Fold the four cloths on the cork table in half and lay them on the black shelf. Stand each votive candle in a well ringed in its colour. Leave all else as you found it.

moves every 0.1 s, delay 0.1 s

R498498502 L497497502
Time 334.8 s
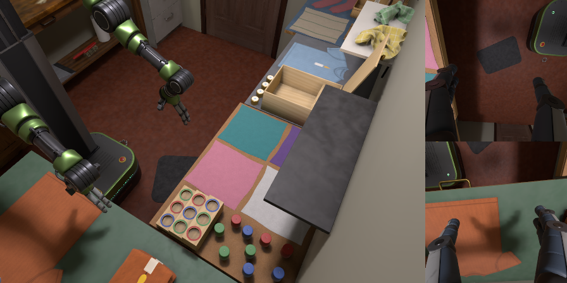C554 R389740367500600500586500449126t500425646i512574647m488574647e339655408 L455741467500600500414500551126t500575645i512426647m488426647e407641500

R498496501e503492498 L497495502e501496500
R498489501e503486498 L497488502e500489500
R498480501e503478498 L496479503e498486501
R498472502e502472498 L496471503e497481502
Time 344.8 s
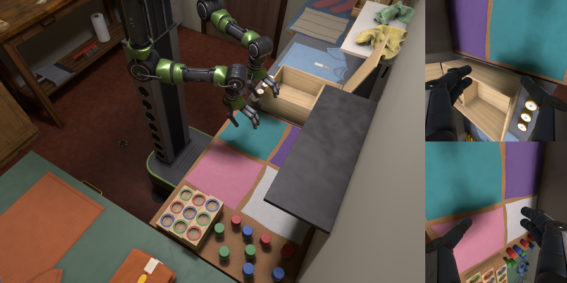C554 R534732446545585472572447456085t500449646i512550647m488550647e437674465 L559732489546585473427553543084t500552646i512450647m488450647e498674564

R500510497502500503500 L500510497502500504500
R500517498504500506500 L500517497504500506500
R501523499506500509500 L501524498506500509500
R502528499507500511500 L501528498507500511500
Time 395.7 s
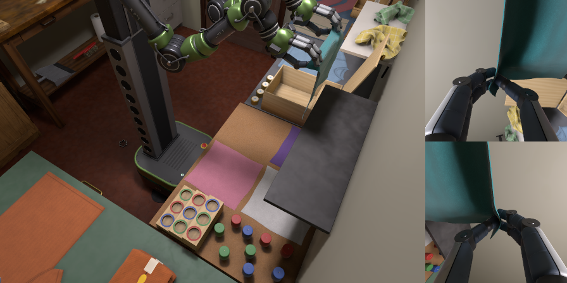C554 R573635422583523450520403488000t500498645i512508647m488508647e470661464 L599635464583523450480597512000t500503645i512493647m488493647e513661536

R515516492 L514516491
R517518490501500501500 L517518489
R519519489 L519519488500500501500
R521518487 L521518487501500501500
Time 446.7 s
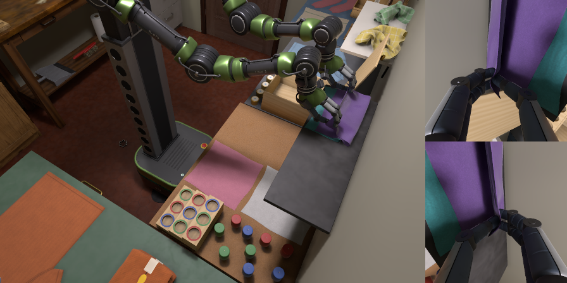C554 R598685408569559459551420470000t500499645i512509647m488509647e494663452 L622685449569559459449580530000t500501645i512492646m488492647e535662520

R496507501502500503500
hold
L501503499t500477485
hold
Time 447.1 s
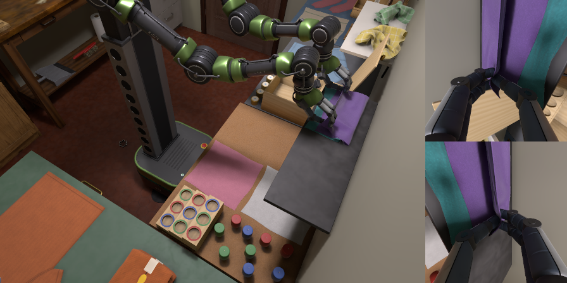C554 R596687410567563460554422468000t500499645i512509647m488509647e494664452 L620687450567563460446578532000t500501645i512492646m488492647e535663521

hold
L503502499
Rt500520487i500480490m500482491 Lt500480488i500518492m500518491
R503501498t500505495i500492495m500493496 L503501499t500495495i500506496m500506495
Rt500487500i500506499m500507499 Lt500513500i500493499m500493499
Rt500484501i500511500m500512500 Lt500515500i500488500m500488499
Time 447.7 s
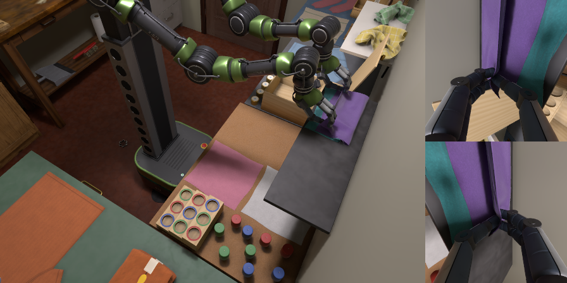C554 R596687410567563461554423468000t500498644i512509647m488508646e494664452 L620687450567563460446578532000t500502644i512492646m488492646e535664521

Rt500479502i500513500m500513501 Lt500521502i500487501m500486501
Rt500487501i500509500m500509501 Lt500513501i500492501m500491501
Rt500494500i500503500m500503500 Lt500507501m500497501
Lt500501500
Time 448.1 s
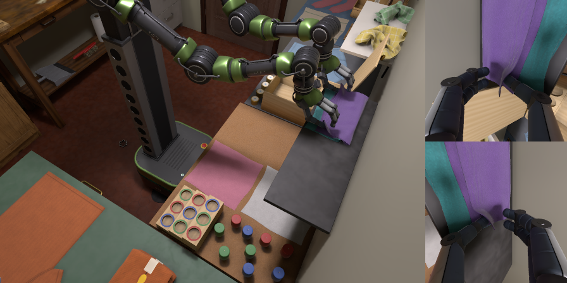C554 R596686410567563460554423467025t500478646i512521646m488521647e494663452 L620687451567563460446578532025t500521645i512480647m488480647e535664521

Rt500501500
R502501499 L502501498
R502500500 L502500499
R501499500 L501499499
R501499500 L501499499
R501499500 L501499499
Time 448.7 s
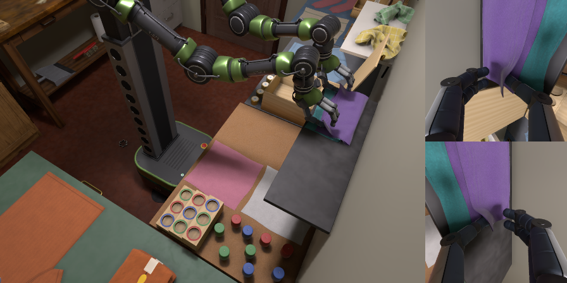C554 R595686410567563460554423468024t500479645i512520647m488520646e494664452 L620686451567563460446578532025t500522645i512480647m488480647e535664521

L501499499
R501500500 L500500499
R498500502 L497501501
R493501504 L493501504
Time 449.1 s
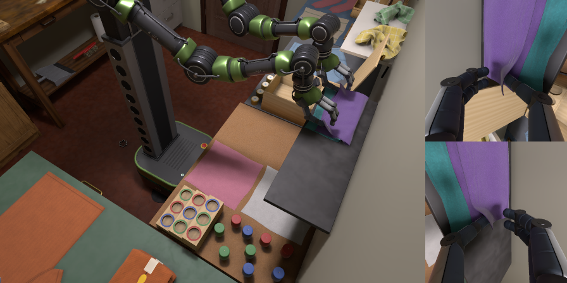C554 R595685410567563460554423468024t500479645i512520647m488520646e493664452 L619685451567563460446578532025t500522645i512480647m488480647e534664521

R487501508499500500500 L487501508
R481502512499500498500 L480502512499500499500
R475502516498500497500 L474503515498500497500
R470503519497500495500 L470503518497500495500
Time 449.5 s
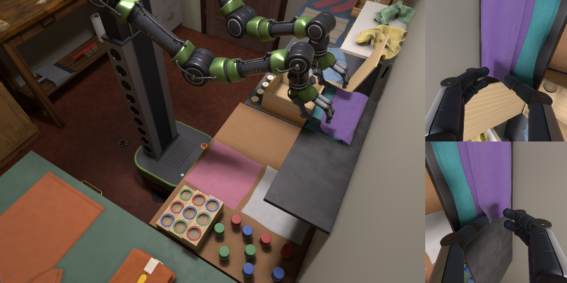C554 R591685413567563460554422468024t500479645i512520647m488520646e490668454 L615685454567563460446578532025t500522645i512480647m488480647e532668523

R467503521496500494500 L466503520496500494500
R464505522495500493500 L464504522496499493500
R464505522495500493500 L464505522496499493500
R464507522495500492500 L465507521496500492500
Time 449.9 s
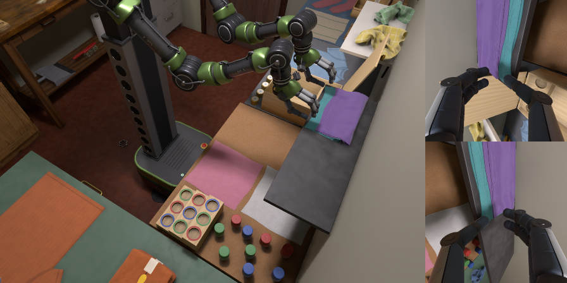C554 R580685419571557458549418471024t500479645i512520647m488520646e479680459 L604685460571557458451582529025t500522645i512480647m488480647e522680530

R472507517496500494500 L472507517496500493500
R483506511498500496500 L483506510
hold
hold
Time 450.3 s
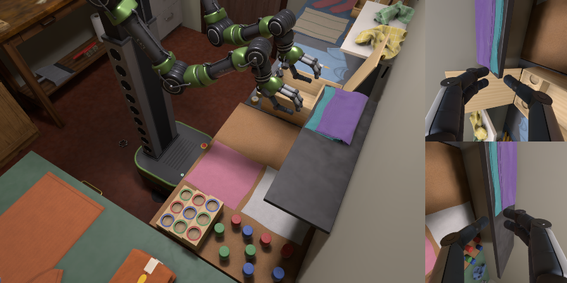C554 R569686426575549455542413475024t500479645i512520647m488520646e467689464 L594686467575549456458587525025t500522645i512480647m488480647e511689538

hold
hold
hold
hold
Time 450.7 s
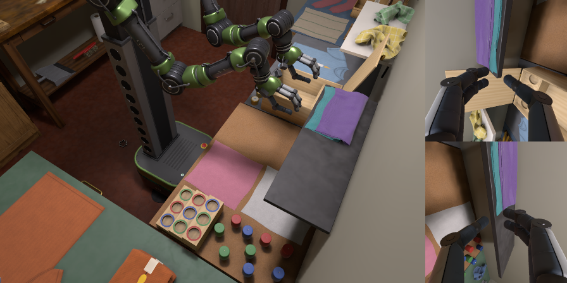C554 R569686426575549456542413475024t500479645i512520647m488520646e467689464 L593687467575549456458587525025t500522645i512480647m488480647e511689539

hold
R502501499 L501501498
hold
hold
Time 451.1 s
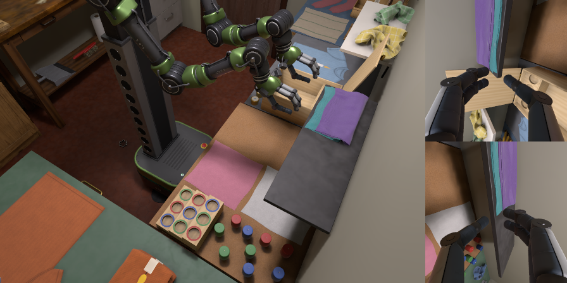C554 R569686426575549456542413475024t500479645i512520647m488520646e467689464 L593686467575548455458587525025t500522645i512480647m488480647e511689539

R498505502t500491500i500509500m500508500 L497505502t500508500i500492500m500491500
R492507505t500483500i500517500m500517500 L492508506t500517500i500483500m500483500
R484512510499501499500t500476500i500524500m500524500 L485512511t500524500i500476500m500475500
R478515513t500474500i500526500m500527500 L480515515t500526500i500473500m500473500
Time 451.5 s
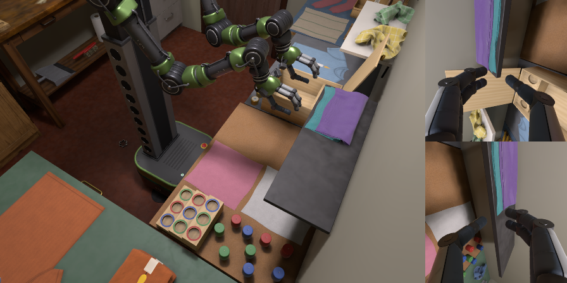C554 R568687426575549456542413475037t500472646i512527647m488526647e466690465 L592687467575549455458587525037t500528646i512474647m488474647e510690540

R472521517 L473521519499500499500m500481499
R468526519 L469526522m500489499
R465531521 L466531523500501500500
R464534522501500501500 L465533523501501502500
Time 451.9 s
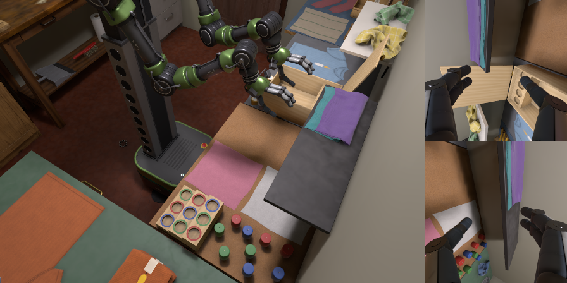C554 R559692431575548454541412475087t500447646i512551647m488552647e456694468 L584692473576548455459588524087t500553646i512448647m488449647e502694547

R464537522502500503500 L465537522502500503500
R465539521503500504500 L465539521503500504500
R466542520503500505500 L466542520503500505500
R467543520503500505500 L467543520503500505500
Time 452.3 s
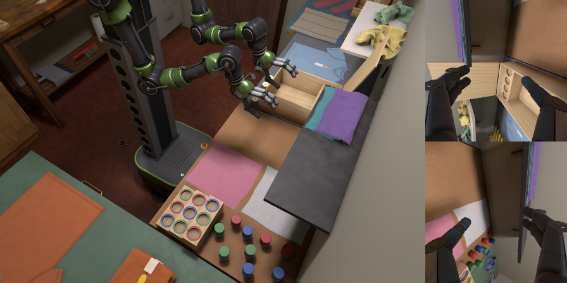C554 R547703439574550455543413474089t500446646i512552647m488553647e441699473 L572703481574550455457587526090t500554646i512447647m488447647e491699558

R468544520503500505500 L468545520503500505500
R468545520503500505500 L468545520503500505500
R468545519503500505500 L468544520503500505500
R468545520503500506500 L468544519503500506500
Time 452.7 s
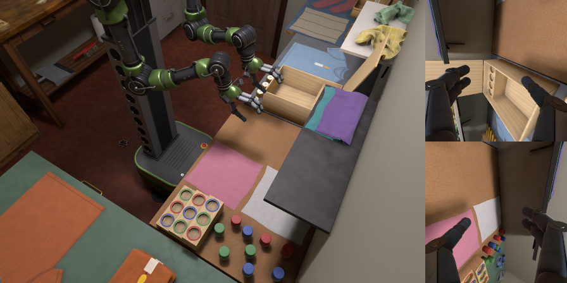C554 R536717445571555457547417471089t500446646i512552647m488553647e428701476 L561717487571555457452583528090t500554646i512447647m488447647e482701568

R468544520504500506500 L468544519504500506500
R468544520504500507500 L468544519505500507500
R468544519505499508500 L468544519505500508500
R468544519505499508500 L468544519505500508500
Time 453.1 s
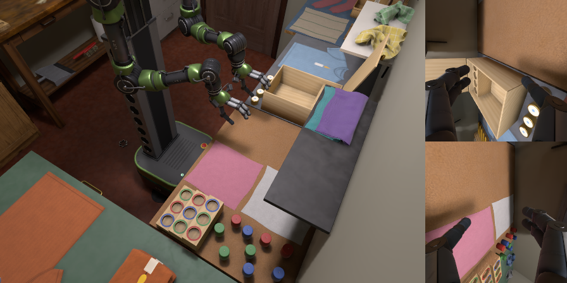C554 R525731452568561459552421468089t500446646i512552647m488553647e416700477 L550731494568562460447579531090t500554646i512447647m488447647e476700577

R469543518505500508500 L469543519505500508500
R471541518505500507500 L470541518504500507500
R474537516504500507500 L474537516504500507500
R477533514504500506500 L478533514504500506500
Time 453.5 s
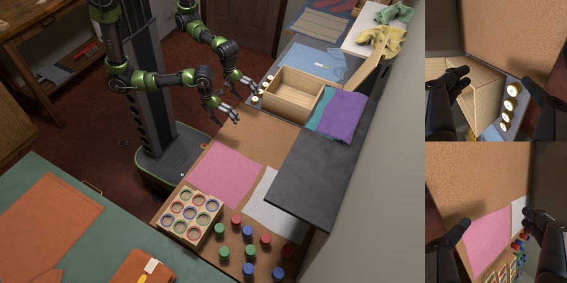C554 R514744458562569462559427464089t500446646i512552647m488553647e408699478 L539744500562569463441572535090t500554646i512447647m488447647e471699584

R483526511503500505500 L483526511503500505500
R487521508 L487521508502500504500
R493513504 L493513504
R497507501501500501500 L497508502
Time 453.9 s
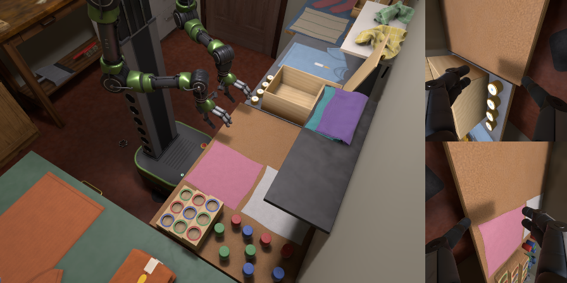C554 R507753462558573465563432462089t500446646i512552647m488553647e404699478 L532753504558574466437568538090t500554646i512447647m488447647e469699588

hold
hold
hold
R501502500
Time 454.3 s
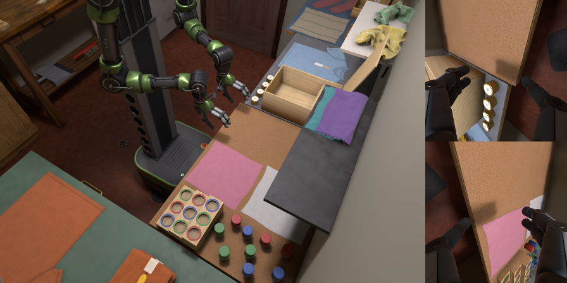C554 R506754463557574465563433462089t500446646i512552647m488553647e403698478 L531755505557574466436567538090t500554646i512447647m488447647e469699588

hold
B500497500
B500489500
B500476500
B500464500
B500453500
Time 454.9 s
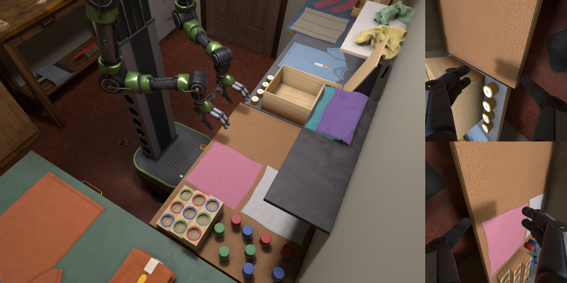C554 R504754460557574465564433462089t500446646i512552647m488553647e401698474 L529755502557574465436567537090t500554646i512447647m488447647e467699585

B500445499
B500439499
B502434501
B502433501
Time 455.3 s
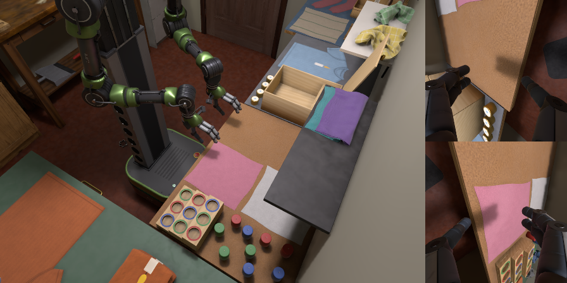C554 R493755439557575466563433461089t500446646i512552647m488553647e389698456 L518755481557575466436566539090t500554646i512447647m488447647e455698567

B500438499
B499446499
B498454499
B499463499
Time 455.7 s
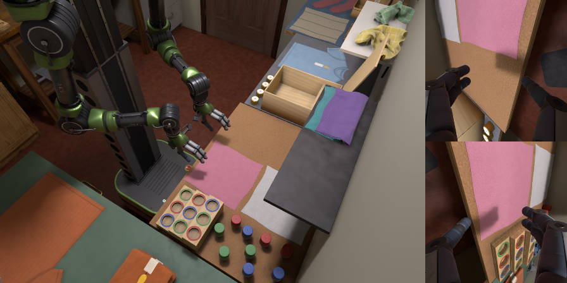C554 R479755417558574466563433461089t500446646i512552647m488553647e375698430 L504755458557574466436567538090t500554646i512447647m488447647e439697548

B500473500
B501485500
hold
hold
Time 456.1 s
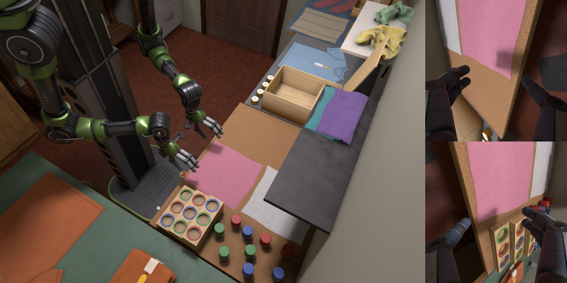C554 R472755406558574466563433461089t500446646i512552647m488553647e368698420 L497755448558574466436567538090t500554646i512447647m488447647e432697537

hold
hold
hold
hold
